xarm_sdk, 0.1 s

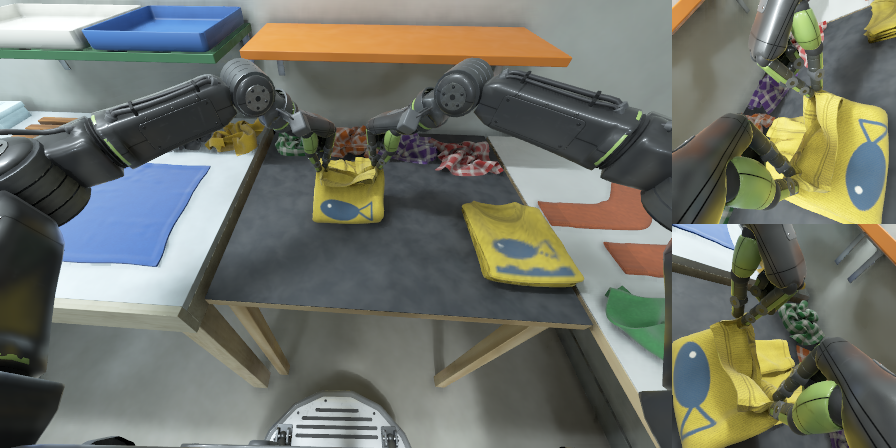R 583 -81 130, 6 7 -100, 69 72 10, 0, tips 14 39 125, 17 52 126, 6 45 63, -10 43 56, -22 42 51. L 578 41 126, 5 -6 -100, -66 74 -8, 0, tips 14 -38 126, 17 -52 126, 6 -45 63, -10 -43 56, -22 -42 51. Base. Camera 101 1 471, 66 1 -75, 2 -100 0
right.set_servo_cartesian([582.7, -80.7, 129.9, 174.5, -0.4, 136.1])
right.set_gripper_position(0)
right.move_thumb(14.2, 38.8, 125.0)
right.move_index(16.6, 51.9, 125.7)
right.move_middle(6.5, 44.7, 62.5)
right.move_ring(-10.4, 42.8, 55.9)
right.move_little(-22.0, 42.0, 51.1)
left.set_servo_cartesian([577.8, 41.0, 125.7, -175.2, -0.2, -138.4])
left.set_gripper_position(0)
left.move_thumb(14.2, -37.7, 125.6)
left.move_index(17.1, -52.5, 126.0)
left.move_middle(6.5, -44.7, 62.6)
left.move_ring(-10.5, -42.9, 55.8)
left.move_little(-21.8, -42.2, 50.9)
base.move(0.0, 0.0, 0.0)

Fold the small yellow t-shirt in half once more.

right.set_servo_cartesian([614.4, -80.1, 121.6, 173.2, -0.5, 134.1])
right.move_thumb(16.6, 55.8, 118.5)
right.move_index(19.6, 35.4, 118.9)
right.move_middle(6.5, 44.7, 62.9)
right.move_ring(-10.1, 42.4, 55.9)
right.move_little(-21.4, 41.6, 51.0)
left.set_servo_cartesian([611.5, 42.1, 118.4, -173.9, -0.2, -135.9])
left.move_thumb(16.5, -57.9, 118.0)
left.move_index(19.8, -34.5, 118.9)
left.move_middle(6.5, -44.4, 63.2)
left.move_ring(-10.7, -43.3, 55.6)
left.move_little(-21.1, -41.3, 51.6)
base.move(-0.1, 0.0, 0.0)
